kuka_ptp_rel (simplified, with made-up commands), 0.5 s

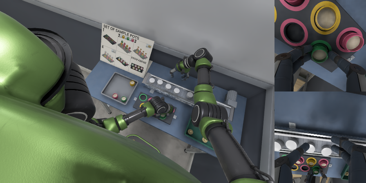R joints -20 41 46 40 -88 88, 636 58 151, 0 0 -100, 35 -94 0, 50, tips 0 -34 145, 12 33 147, -12 33 147. L joints -30 -12 100 16 -50 154, 384 16 34, 0 0 -100, 64 -77 0, 36, tips 0 27 145, 12 -26 147, -12 -27 146. Torso joints 824. Base. Camera 85 34 928, 36 23 -91, 55 -84 0

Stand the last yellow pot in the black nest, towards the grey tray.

R: GRIP(50.1)
L: PTP_REL {A1 9.88, A2 -1.83, A3 8.62, A4 5.53, A5 -9.80, A6 -9.26}
L: GRIP(53.6)
L: SET_thumb({thumb_x 0.0, thumb_y 7.4, thumb_z -0.1})
L: SET_index({index_x 0.0, index_y -7.5, index_z -0.1})
L: SET_middle({middle_x 0.0, middle_y -6.7, middle_z 0.2})
